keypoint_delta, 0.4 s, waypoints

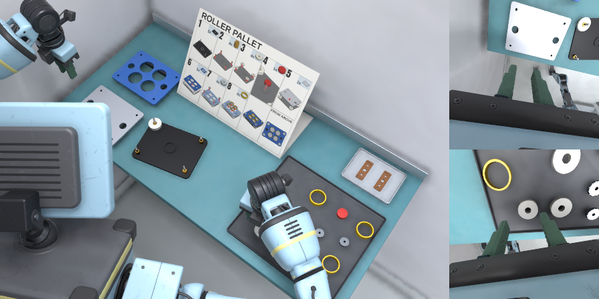R 77 1157 438, -1 100 1, 86 1 -51, 53. L -454 979 817, 0 100 1, 79 1 -61, 27. Base. Camera 1231, -2 87 50, 100 2 0

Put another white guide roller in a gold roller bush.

R507531492499500499500500500 L500500500 B500500500
